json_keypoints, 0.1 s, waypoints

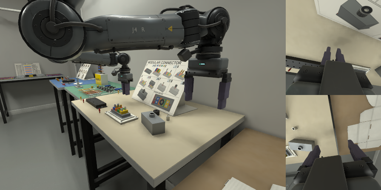R 268 -369 155, 0 0 -100, -14 -99 0, 94. L 409 168 71, 0 -1 -100, -6 -100 1, 20. Base. Camera -156 -522 280, 70 67 -25, 69 -73 -2
{"right": {"points": [268.2, -368.8, 274.6, 276.1, -312.3, 154.6, 260.2, -425.2, 154.6]}, "left": {"points": [409.5, 168.5, 190.7, 407.9, 147.4, 70.8, 410.5, 187.7, 70.5]}, "base": [0.0, 0.0, 0.000]}

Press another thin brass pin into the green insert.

{"right": {"points": [268.5, -368.9, 274.7, 276.3, -312.5, 154.6, 260.4, -425.3, 154.7]}, "left": {"points": [421.9, 194.1, 189.9, 422.9, 173.5, 69.9, 422.3, 213.9, 69.8]}, "base": [-0.1, 0.2, 0.000]}
